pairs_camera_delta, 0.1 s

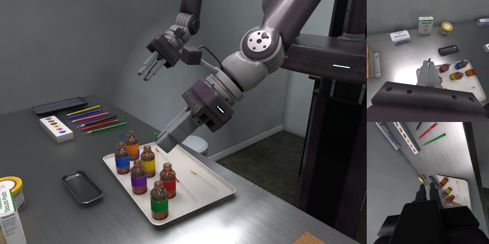R -114 -143 898, -58 77 -28, 68 64 36, 14. L -31 34 524, -72 68 12, -22 -39 89, 3. Camera 1252, -1 -92 -40

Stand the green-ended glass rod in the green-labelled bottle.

R: position x=+0 y=+0 z=+0 rotation rx=+0.0 ry=+0.0 rz=+0.0 | L: position x=+0 y=+5 z=+1 rotation rx=-0.1 ry=-0.2 rz=+0.4 grip=-3
